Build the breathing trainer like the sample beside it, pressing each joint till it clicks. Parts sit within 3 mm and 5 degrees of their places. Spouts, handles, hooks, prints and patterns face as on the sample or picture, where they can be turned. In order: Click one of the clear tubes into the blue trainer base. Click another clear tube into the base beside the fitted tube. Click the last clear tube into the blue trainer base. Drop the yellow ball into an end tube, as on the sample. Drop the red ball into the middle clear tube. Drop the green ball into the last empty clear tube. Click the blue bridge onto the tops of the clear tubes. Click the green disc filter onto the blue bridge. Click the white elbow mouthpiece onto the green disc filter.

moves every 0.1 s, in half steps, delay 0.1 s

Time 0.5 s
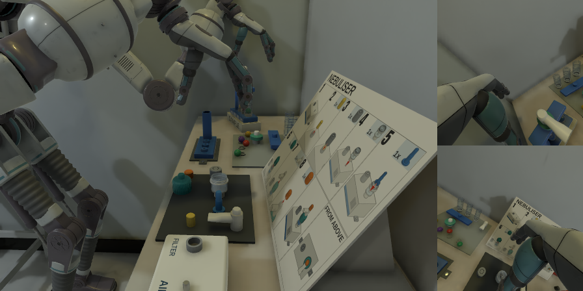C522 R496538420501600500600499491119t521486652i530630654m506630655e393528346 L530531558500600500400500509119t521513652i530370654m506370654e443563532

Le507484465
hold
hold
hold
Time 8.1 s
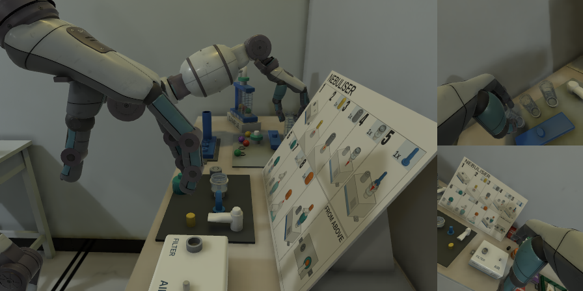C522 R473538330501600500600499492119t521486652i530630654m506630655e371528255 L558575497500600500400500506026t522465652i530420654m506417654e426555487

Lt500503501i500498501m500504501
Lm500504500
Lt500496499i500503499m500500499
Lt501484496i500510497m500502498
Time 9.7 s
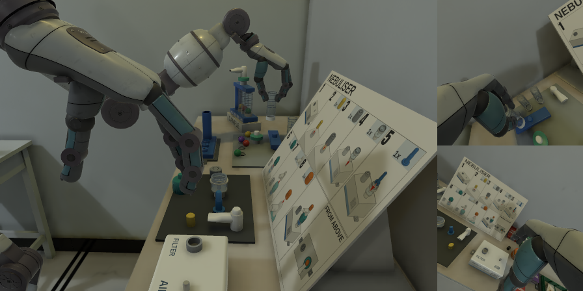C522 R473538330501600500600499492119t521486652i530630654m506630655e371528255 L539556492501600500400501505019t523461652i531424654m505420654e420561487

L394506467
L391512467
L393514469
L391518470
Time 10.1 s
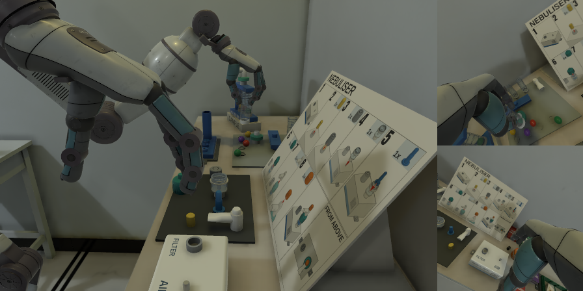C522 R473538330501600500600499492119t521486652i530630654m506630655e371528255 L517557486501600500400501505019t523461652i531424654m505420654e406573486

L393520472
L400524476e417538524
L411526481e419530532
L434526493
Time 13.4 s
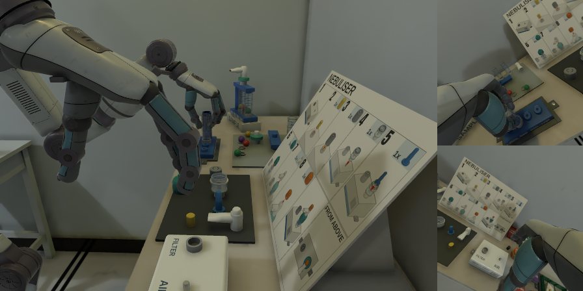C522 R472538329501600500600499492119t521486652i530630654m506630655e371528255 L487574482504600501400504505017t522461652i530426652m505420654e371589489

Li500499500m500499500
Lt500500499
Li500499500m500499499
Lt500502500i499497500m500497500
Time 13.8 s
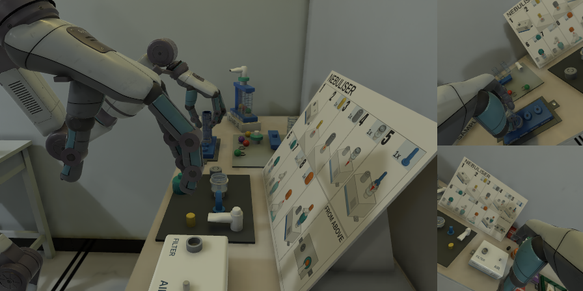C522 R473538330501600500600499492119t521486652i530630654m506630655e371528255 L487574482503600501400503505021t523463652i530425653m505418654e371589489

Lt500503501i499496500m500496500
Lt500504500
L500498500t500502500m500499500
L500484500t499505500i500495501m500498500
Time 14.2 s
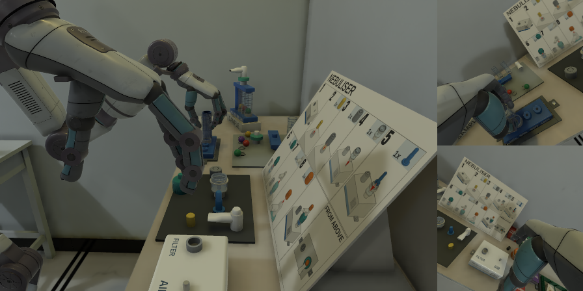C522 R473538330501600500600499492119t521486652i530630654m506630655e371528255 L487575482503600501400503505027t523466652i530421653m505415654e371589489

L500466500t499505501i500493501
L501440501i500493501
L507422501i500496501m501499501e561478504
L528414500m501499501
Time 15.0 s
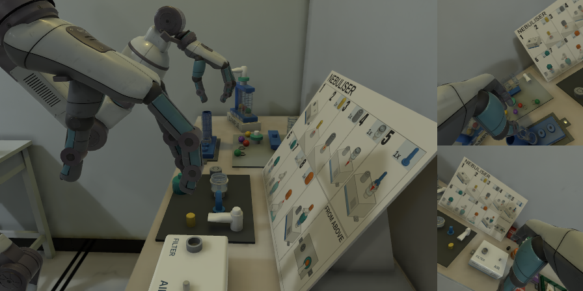C522 R473538330501600500600499492119t521486652i530630654m506630655e371528255 L497552482502600500400502505038t522471653i530413654m506413655e394579491

L603496502500500500500t500501500
L605506500500500500500
L606514502
L606520502
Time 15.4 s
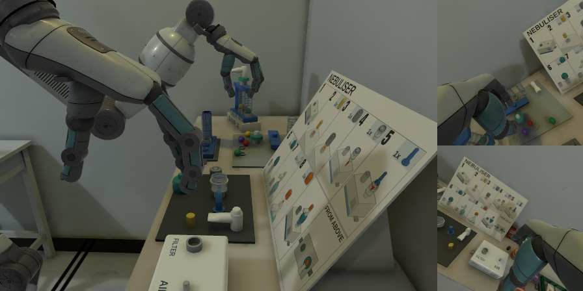C522 R473538330501600500600499492119t521486652i530630654m506630655e371528255 L519550482501600500400501505036t521470653i530414654m506413655e409570490

L603522502499502499500e552462482
L603526502
L602532500
L592540502
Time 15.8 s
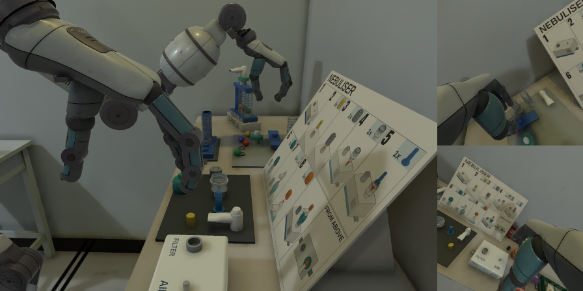C522 R473538330501600500600499492119t521486652i530630654m506630655e371528255 L540554483499600499400500506036t521470653i530414654m506413655e421560487

L576544500
L551544500
L525536500501500499500
L508522500
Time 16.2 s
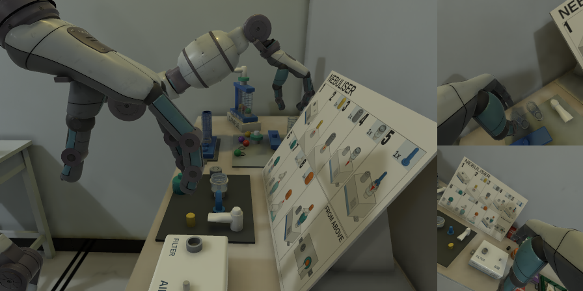C522 R473538330501600500600499492119t521486652i530630654m506630655e371528255 L556562483500600499400500506036t522470653i530414654m506413655e428553485

hold
hold
hold
hold
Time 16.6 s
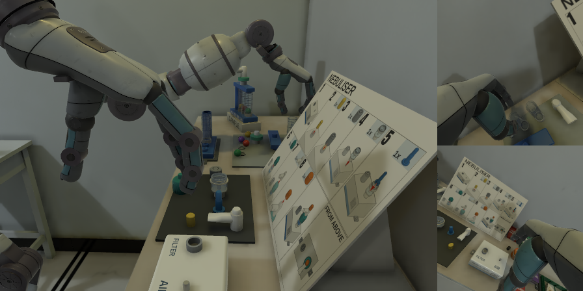C522 R473538330501600500600499492119t521486652i530630654m506630655e371528255 L557565483500600499400500506036t522470653i530414654m506413655e428553485

L500502500
hold
L499502501
hold
L500502500
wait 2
L500512500
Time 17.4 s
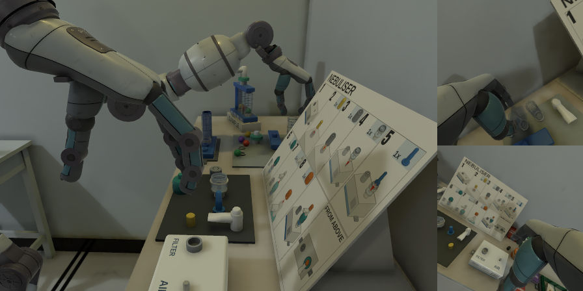C522 R473538330501600500600499492119t521486652i530630654m506630655e371528255 L557565483500600499400500506036t522470653i530414654m506413655e428554485

L501524501500498500500
L501538501
L501542499t500499500i500501500m500502500
L499540499m500501500
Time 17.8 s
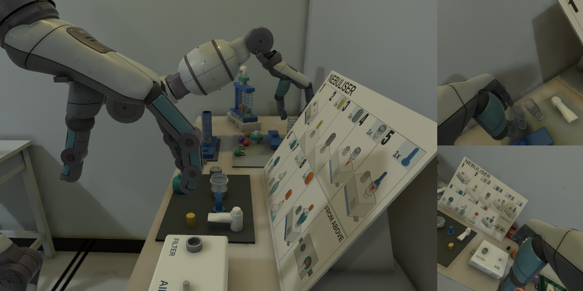C522 R473538330501600500600499492119t521486652i530630654m506630655e371528255 L558570483500600499400500505036t521470653i530414654m506414655e427555484

L500528500t500494499i500504499m500503499
L500514500t500498500i500502500m500501500
Lt500496500i500502500m500502500
Lt500502501i500499501m500500501
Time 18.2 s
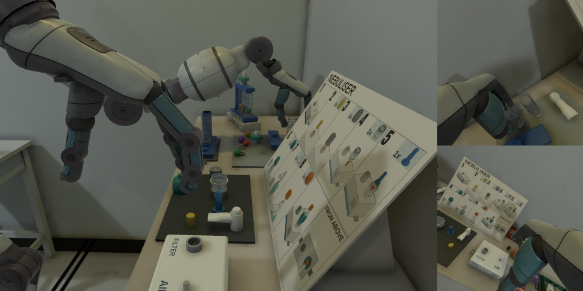C522 R473538330501600500600499492119t521486652i530630654m506630655e371528255 L557576483500600499400500505030t522467653i529416654m506416654e425557484

Lt500498500i500501500m500501500
Lt501490498i500507499m500504499
Lt500498500i500503500m500504500
Lt500498500i500504500m500505500
Lt500496499i500503499m500502499
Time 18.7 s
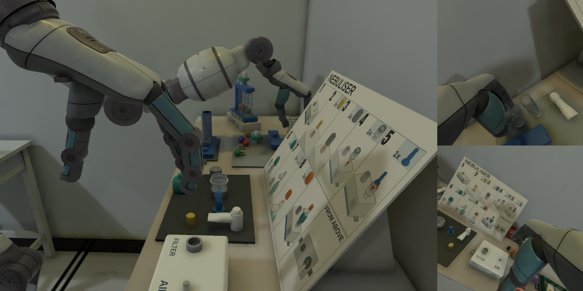C522 R473538330501600500600499492119t521486652i530630654m506630655e371528255 L557576483500600499400500505024t522463653i529419654m506418654e425557484

Lt501485496i500508498m500503498
L500498500t501483495i500508497m500503498
L500484500t501483495i500509497m500506498
L497464500i500510497
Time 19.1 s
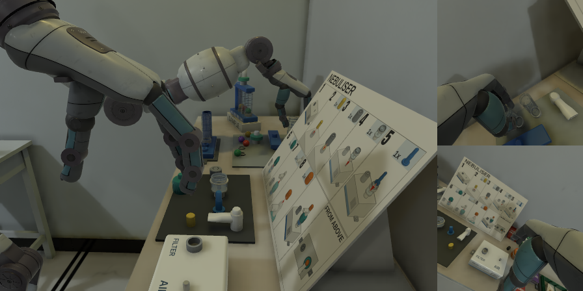C522 R473538330501600500600499492119t521486652i530630654m506630655e371528255 L557576483500600499400500505021t522461652i530421654m506419654e425557484

L486438497m500507498
L469422494t501484495i500510497
L441428489t501482495i499511497m501507498
L417446484t501480494i499513496m501508497
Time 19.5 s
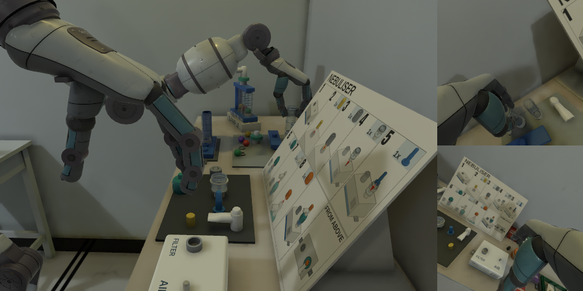C522 R473538330501600500600499492119t521486652i530630654m506630655e371528255 L555564482500600500400501505020t522461652i530421654m505419654e426556485

L401470480t502478493i499514496m501509497
L394484479499500501500m500510497e443552497
L391500479e438556494
L393506477t501478493
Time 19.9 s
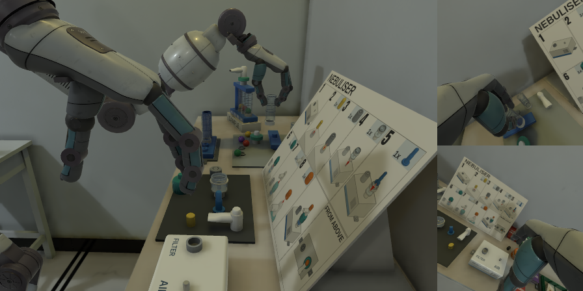C522 R473538330501600500600499492119t521486652i530630654m506630655e371528255 L535556478501600499400501505020t522461652i530422654m506419654e416565486

L393514477
L391516479
L390520480
L393520480
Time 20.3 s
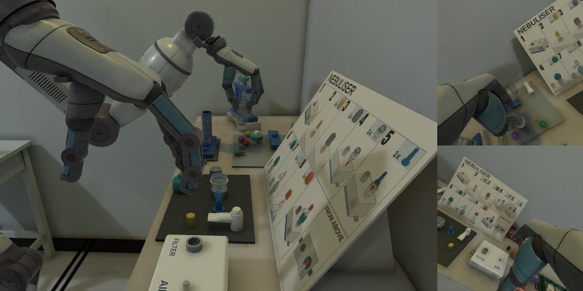C522 R473538330501600500600499492119t521486652i530630654m506630655e371528255 L513558474502600499400502505019t522461652i530422654m505420655e402576485

L400522484
L410526491
L434526498
L460524506
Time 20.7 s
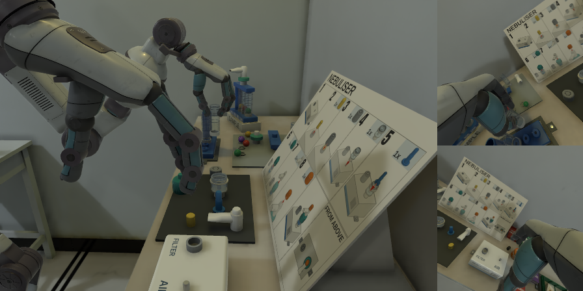C522 R473538330501600500600499492119t521486652i530630654m506630655e371528255 L492562471502600499400502505019t522461652i530422654m505420655e385585486

L483516506
hold
hold
hold
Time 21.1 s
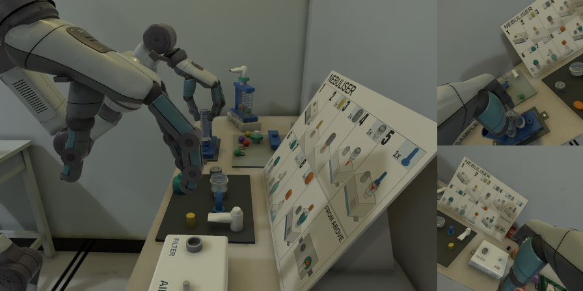C522 R473538330501600500600499492119t521486652i530630654m506630655e371528255 L487565472501600499400501505019t522461652i530422654m505420655e380587486

hold
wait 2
L500498500
hold
hold
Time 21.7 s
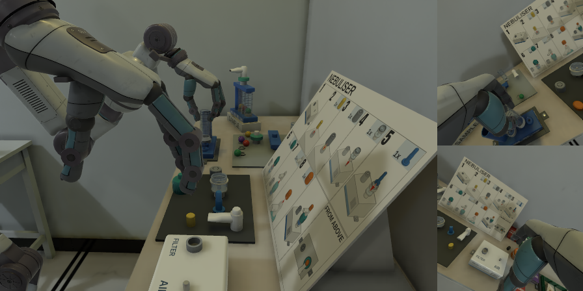C522 R473538330501600500600499492119t521486652i530630654m506630655e371528255 L487565471500600499400500505019t522461652i530422654m505420655e380587486

hold
L499510510501500496500
L497520517504500493500
L497524514e469510500
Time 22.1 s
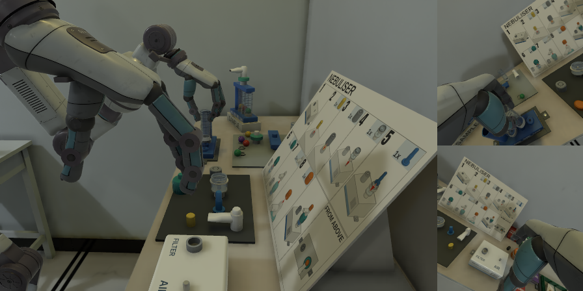C522 R473538330501600500600499492119t521486652i530630654m506630655e371528255 L487566473502600500400502505019t522461652i530422654m505420655e379587487

L499520507t500478493m501510496
L500516500
L500516500
L500514500
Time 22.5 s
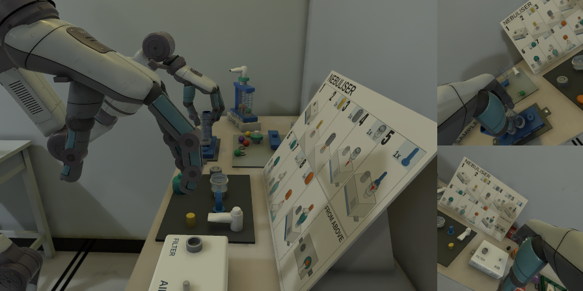C522 R473538330501600500600499492119t521486652i530630654m506630655e371528255 L487570474503600501400503505020t522461653i530422654m505420655e374588487

L500516500
L500520500
L500526500
L500536500
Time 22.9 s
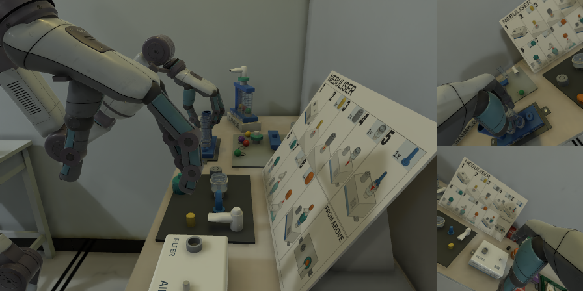C522 R473538330501600500600499492119t521486652i530630654m506630655e371528255 L487572474504600501400504505019t522461652i530422654m505420654e372589486

L501542501t502477492m501508497
L501542501
L501540501
hold
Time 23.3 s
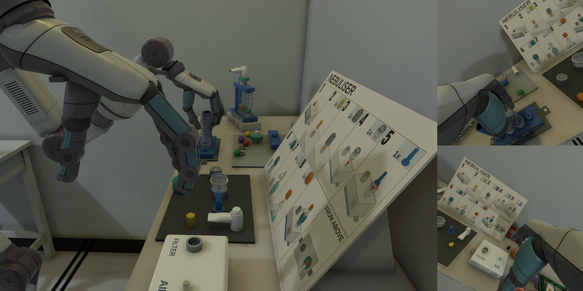C522 R472538329501600500600499492119t521486652i530630654m506630655e371528255 L486573474505600501400505505019t522460652i530423653m506419653e371589486

hold
L501520501t502483495i500510497m500507499
L501506501t500494499i500503499m500502500
L501504501t500501500i499500500m500501500
Li500499500m500499500
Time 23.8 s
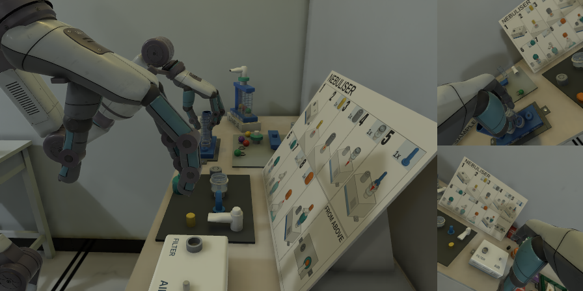C522 R473538329501600500600499492119t521486652i530630654m506630655e371528255 L487573474504600501400504505020t522461652i530422654m505419653e372589487

Lt500500499i500499500
Li500499500m500499500
Lt500502500i500497500m500497500
L501504501t500503500i500497500m501496499
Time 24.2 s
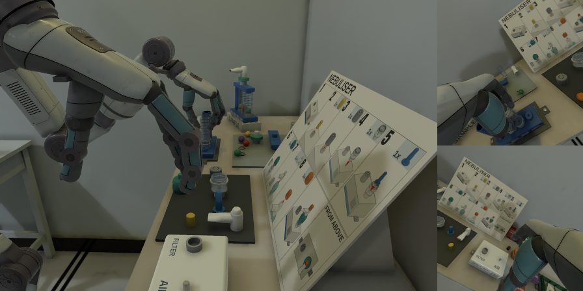C522 R473538330501600500600499492119t521486652i530630654m506630655e371528255 L486573474504600501400504505023t522463652i530421654m505417654e372589487

Lt500503500i500497500
L500498500i500499500m500499500
L500482500t500505501i500496500m500498501
L500462500t500505501
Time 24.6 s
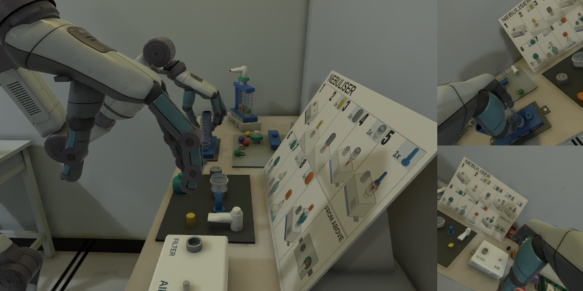C522 R473538330501600500600499492119t521486652i530630654m506630655e371528255 L487573474503600501400503505029t522466652i530417654m506414653e372589487

L506434500t500505501i500496501m500499501
L517416497m500499501
L547418496499500501500i500498501
L575434493t500500501i500501500m500501500
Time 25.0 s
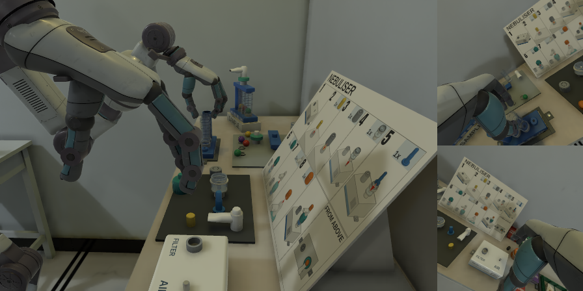C522 R473538330501600500600499492119t521486652i530630654m506630655e371528255 L488561474504600501400504505038t522471653i530413655m506412654e381586488

L598460493i500501500e596454486
L607484492500500503500t500499500
L612504490
L612512490
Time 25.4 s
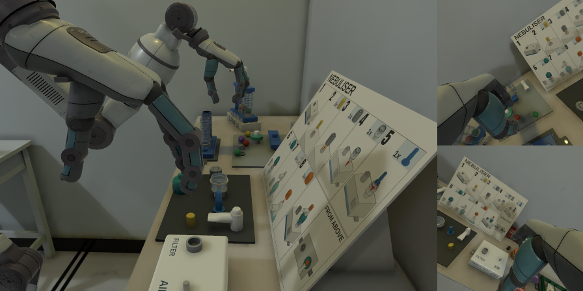C522 R473538330501600500600499492119t521486652i530630654m506630655e371528255 L507551472501600500400501505037t521471654i530413655m506413654e401576486

L610520492
L610524492499502499500
L610530492
L609532490
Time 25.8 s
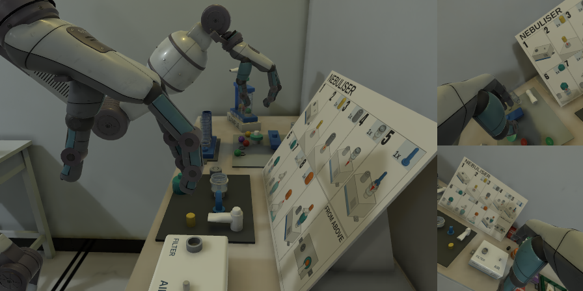C522 R473538330501600500600499492119t521486652i530630654m506630655e371528255 L530555470500600500400500506036t522470653i530414655m506413654e415567483

L602534492500500497500
L592534493
L568532494
L541528496500500497500e514486500
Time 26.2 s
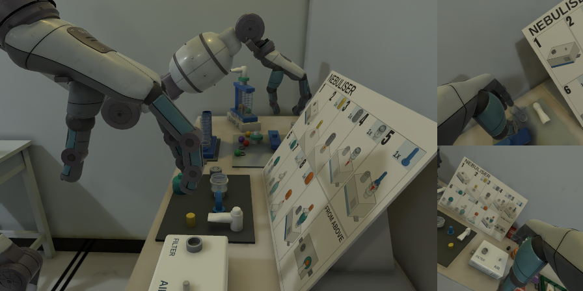C522 R473538330501600500600499492119t521486652i530630654m506630655e371528255 L551561469499600499400499506036t522470653i530414655m506413654e426557479

L517518500e501496507
Le496502507
hold
hold
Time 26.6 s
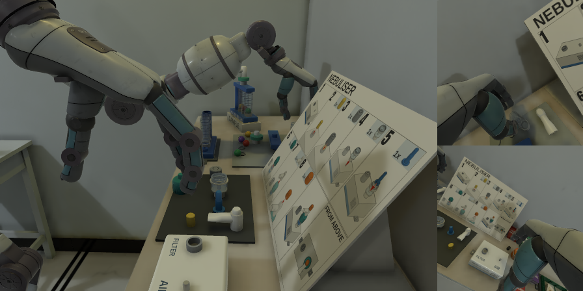C522 R473538330501600500600499492119t521486652i530630654m506630655e371528255 L557564468500600499400500506036t522470653i530414655m506413654e428555480

hold
hold
L501514499
L501526499500498500500
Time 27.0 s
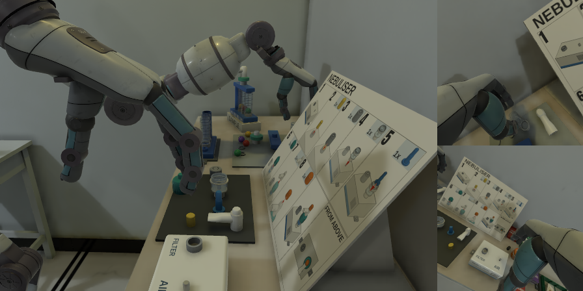C522 R473538330501600500600499492119t521486652i530630654m506630655e371528255 L557565468500600499400500506036t522470653i530414655m506413654e428555480

L499538499
L500542500t500499500i500502500m500501500
L500540500m500501500
L500530500t500494499i500505499m500502500
